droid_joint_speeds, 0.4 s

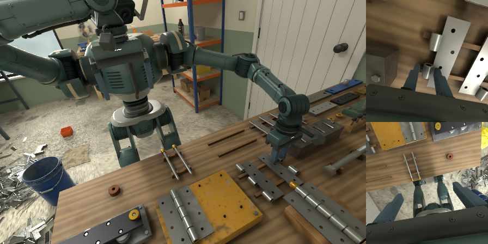R joints 124 23 -89 102 -56 97 -98, 350 -38 330, 0 0 -100, 0 -100 0, 110. L joints 72 50 -77 70 80 -85 20, 544 378 28, 0 0 -100, 2 -100 0, 32. Torso joints 402. Base. Camera 820 -66 509, -77 28 -57, 41 91 -10

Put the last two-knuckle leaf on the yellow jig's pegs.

[0.00, 0.00, 0.00, 0.00, 0.00, 0.00, 0.00, 0.00, 0.00, 0.00, 0.00, 0.00, 0.00, 0.00, 0.00, 1.00, 0.000, 0.000, 0.000, 0.000]
